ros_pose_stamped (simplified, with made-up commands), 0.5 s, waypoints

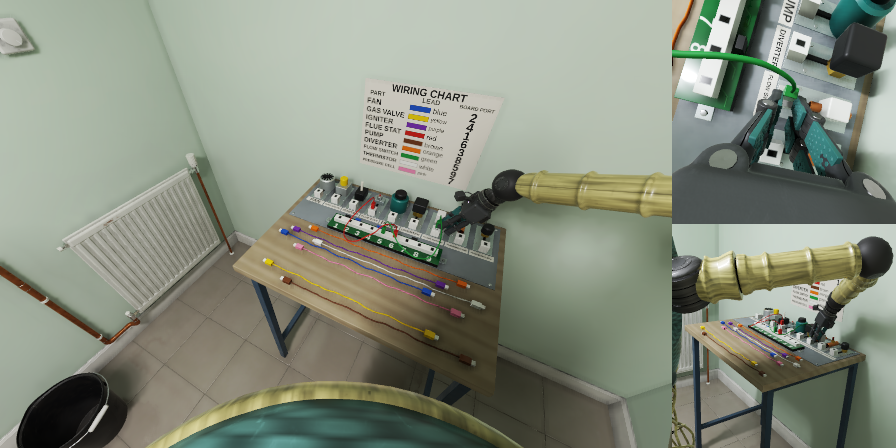R 784 -358 59, 20 43 -88, 90 -44 0, 15. Base. Camera 132 2 684, 72 2 -69, 3 -100 0
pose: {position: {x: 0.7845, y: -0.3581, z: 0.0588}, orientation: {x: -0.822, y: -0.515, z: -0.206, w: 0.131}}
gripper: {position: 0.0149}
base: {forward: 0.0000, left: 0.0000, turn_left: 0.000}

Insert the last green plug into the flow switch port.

pose: {position: {x: 0.7845, y: -0.3581, z: 0.0488}, orientation: {x: -0.822, y: -0.516, z: -0.204, w: 0.131}}
gripper: {position: 0.0071}
base: {forward: 0.0001, left: 0.0000, turn_left: 0.001}
